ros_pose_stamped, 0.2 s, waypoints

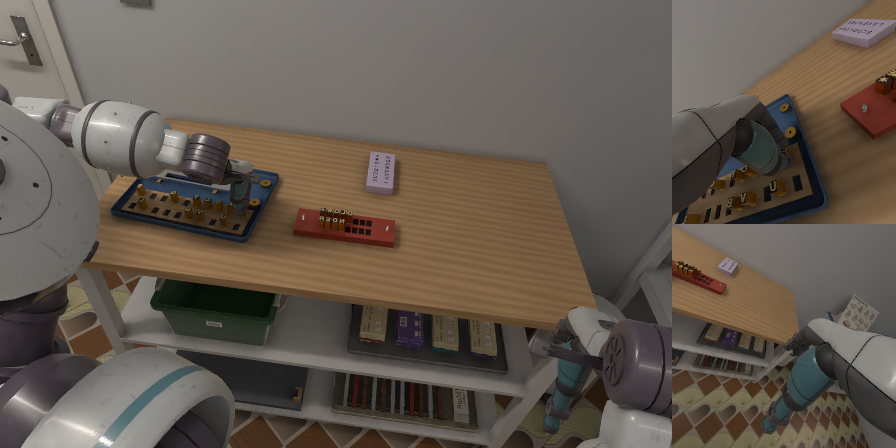R 469 -596 237, 0 0 -100, 100 0 0, 119, tips 21 -13 152, 30 130 154, 6 130 155. L 726 131 44, 0 0 -100, -95 -32 0, 2, tips 21 -42 154, 24 -75 156, 9 -55 93. Base. Camera 20 -418 831, 67 27 -69, 43 -90 6
right_pose: {position: {x: 0.4689, y: -0.5956, z: 0.2373}, orientation: {x: -0.707, y: -0.707, z: 0.000, w: 0.000}}
right_gripper: {position: 0.1190}
right_thumb: {thumb_x: 0.0213, thumb_y: -0.0135, thumb_z: 0.1519}
right_index: {index_x: 0.0299, index_y: 0.1296, index_z: 0.1536}
right_middle: {middle_x: 0.0057, middle_y: 0.1303, middle_z: 0.1545}
left_pose: {position: {x: 0.7260, y: 0.1308, z: 0.0438}, orientation: {x: 0.812, y: -0.584, z: 0.002, w: 0.001}}
left_gripper: {position: 0.0024}
left_thumb: {thumb_x: 0.0214, thumb_y: -0.0420, thumb_z: 0.1539}
left_index: {index_x: 0.0240, index_y: -0.0751, index_z: 0.1555}
left_middle: {middle_x: 0.0089, middle_y: -0.0545, middle_z: 0.0927}
base: {forward: 0.0000, left: 0.0000, turn_left: 0.000}

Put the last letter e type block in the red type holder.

right_pose: {position: {x: 0.4691, y: -0.5956, z: 0.2373}, orientation: {x: -0.707, y: -0.707, z: 0.000, w: 0.000}}
right_thumb: {thumb_x: 0.0213, thumb_y: -0.0134, thumb_z: 0.1520}
left_pose: {position: {x: 0.7255, y: 0.1308, z: 0.0569}, orientation: {x: 0.813, y: -0.582, z: 0.001, w: 0.002}}
left_gripper: {position: 0.0000}
left_thumb: {thumb_x: 0.0235, thumb_y: -0.0596, thumb_z: 0.1472}
left_index: {index_x: 0.0268, index_y: -0.0579, index_z: 0.1488}
left_middle: {middle_x: 0.0089, middle_y: -0.0540, middle_z: 0.0874}
base: {forward: 0.0001, left: 0.0003, turn_left: 0.000}
